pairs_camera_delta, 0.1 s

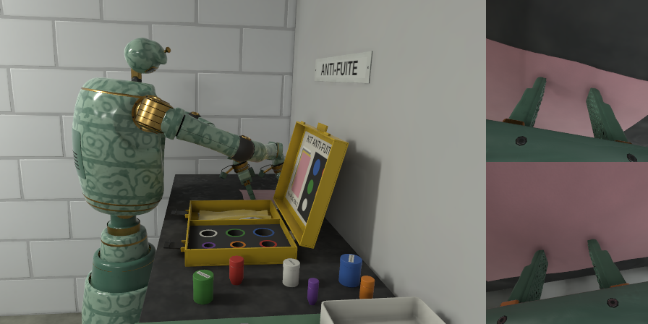R 205 143 1606, 35 90 24, -13 -21 97, 50. L 36 141 1589, 34 91 25, -12 -22 97, 50. Base. Camera 1328, 2 -97 -22

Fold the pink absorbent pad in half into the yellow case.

R: position x=+0 y=+4 z=+0 grip=+1 | L: position x=-1 y=+4 z=+1 rotation rx=+0.0 ry=+0.1 rz=+0.0 | base forward=+0 left=+0 turn_left=+0.0
